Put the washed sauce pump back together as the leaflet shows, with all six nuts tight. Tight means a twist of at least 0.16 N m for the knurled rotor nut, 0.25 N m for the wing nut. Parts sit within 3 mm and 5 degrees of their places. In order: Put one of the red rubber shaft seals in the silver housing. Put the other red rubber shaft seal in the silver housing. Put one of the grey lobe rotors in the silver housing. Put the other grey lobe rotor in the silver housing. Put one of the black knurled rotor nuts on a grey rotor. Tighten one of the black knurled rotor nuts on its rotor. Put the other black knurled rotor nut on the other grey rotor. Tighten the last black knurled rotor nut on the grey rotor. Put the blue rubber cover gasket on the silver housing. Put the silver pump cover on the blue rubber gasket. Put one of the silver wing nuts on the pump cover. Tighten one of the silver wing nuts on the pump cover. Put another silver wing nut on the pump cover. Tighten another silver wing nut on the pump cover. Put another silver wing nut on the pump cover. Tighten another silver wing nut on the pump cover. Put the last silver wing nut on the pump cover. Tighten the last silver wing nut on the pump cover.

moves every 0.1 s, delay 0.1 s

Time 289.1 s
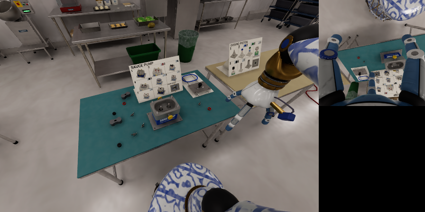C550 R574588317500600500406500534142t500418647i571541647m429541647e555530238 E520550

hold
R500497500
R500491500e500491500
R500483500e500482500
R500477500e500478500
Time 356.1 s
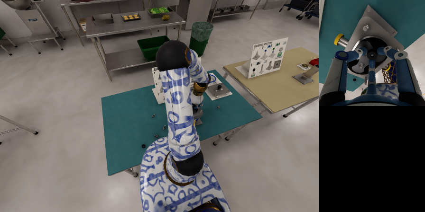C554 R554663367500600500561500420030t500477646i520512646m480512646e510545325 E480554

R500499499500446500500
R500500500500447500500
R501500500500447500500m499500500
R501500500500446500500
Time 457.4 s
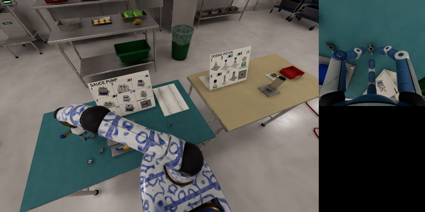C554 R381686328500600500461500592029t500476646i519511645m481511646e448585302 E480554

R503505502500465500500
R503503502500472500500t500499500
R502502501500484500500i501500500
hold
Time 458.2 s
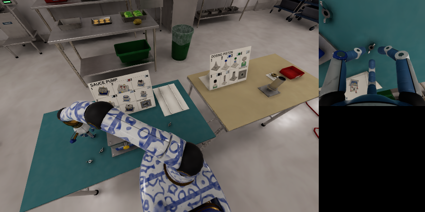C554 R382688329500600500422499562034t500475647i522512647m479513647e449586305 E480554

R501516500500501499500
R501520500
R500517500
R500511500
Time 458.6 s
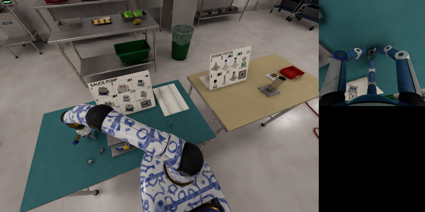C554 R382696329501600500422500563034t500475647i522512647m479513647e448591305 E480554

R501506500
hold
R500500500
hold
Rt500503500i498499500m502498500
Rt500505500i496498500m504497500
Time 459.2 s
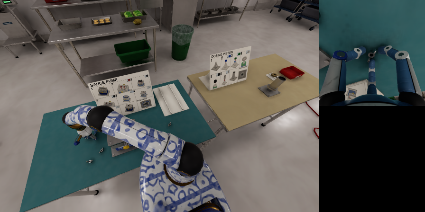C554 R382697329500600500422500563033t500475646i521512646m479512647e448592305 E480554

Rm505497500
Rt500505500i496498500m505497500
Rt500505500i496498500m505497500
Rt500505500i496498500m505497500
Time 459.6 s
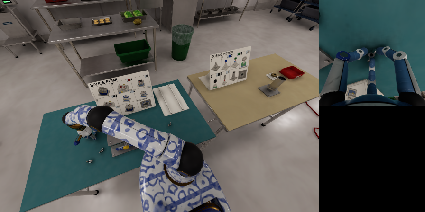C554 R382697329500600500422500563021t500482647i517510646m485509647e447592305 E480554

Rt500505500i496498500m505497500
Rt500501500i496498500m505497500
Rt500499500i496497500m500500499
Ri495497500m500500499
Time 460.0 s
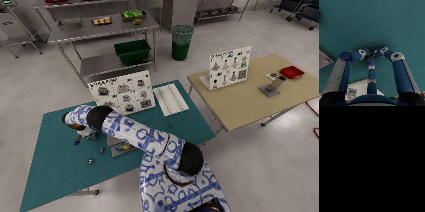C554 R382697329500600500422500563015t500483647i513508647m487507647e447592305 E480554

Ri495497499
Rt500504498i498498498m505497498
Rt500508497i495496496m509495496
Rt500510496i493495495m512493494
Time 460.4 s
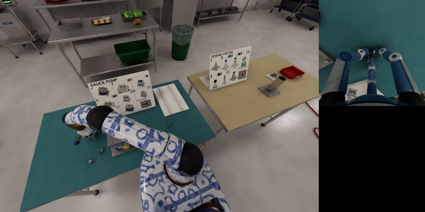C554 R382697329500600500422500563013t500484647i511507646m488507646e448592305 E480554

Ri492495496m510493495
Ri491496496
hold
Rm509492495
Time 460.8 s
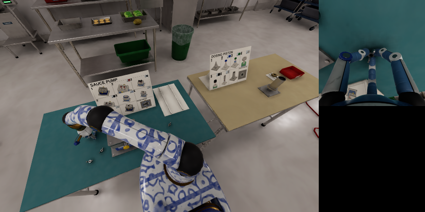C554 R382697329500600500422500563012t500484646i511506646m489508647e448592305 E480554

hold
hold
hold
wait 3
R500494500
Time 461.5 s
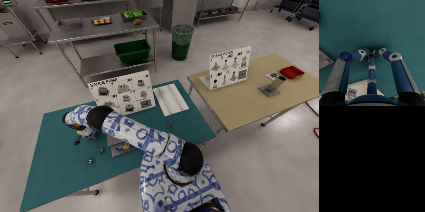C554 R382697329500600500422500563012t500484647i511506646m489507647e448592305 E480554

R501486500500498500500
R506479498500487500500m509491494
R511473496500474500500
R517466494499464500500
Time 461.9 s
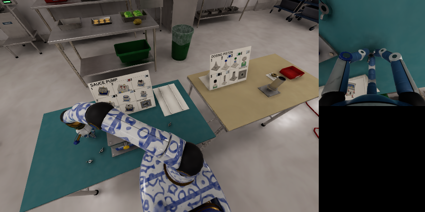C554 R385689328500600501411500545012t500484647i510506646m488507647e451583306 E480554

R521461493499458499500t500509496i491496495m511491493
R522459492500455499500e523460501
R523458491500454499500
R524459491500454499500
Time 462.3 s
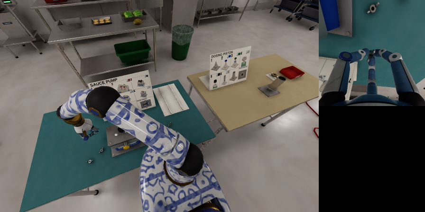C554 R394671325499600501402499480012t500484647i510507646m488506647e462565307 E480554

R525460491499454498500
R528463490499454498500
R530466489500456499500
R527472490500462499500
